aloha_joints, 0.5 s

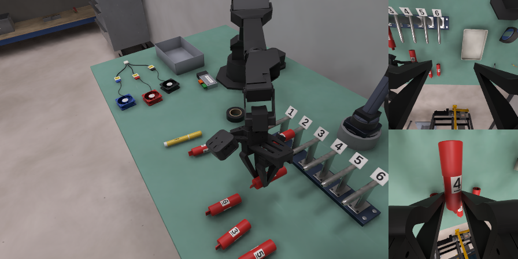R joints 56 36 63 4 63 55, 371 21 92, 11 28 -95, -2 96 28, 23. L joints 51 -1 76 -1 105 50, 279 204 302, 1 2 -100, 2 100 2, 66. Camera 620 271 566, -29 -68 -68, -88 47 -9
[0.893, -0.012, 1.323, -0.018, 1.840, 0.866, 1.00, 0.982, 0.630, 1.104, 0.076, 1.107, 0.954, 0.35]

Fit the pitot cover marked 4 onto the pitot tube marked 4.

[0.893, -0.012, 1.323, -0.018, 1.840, 0.866, 1.00, 1.031, 0.642, 1.072, 0.100, 1.076, 0.997, 0.19]
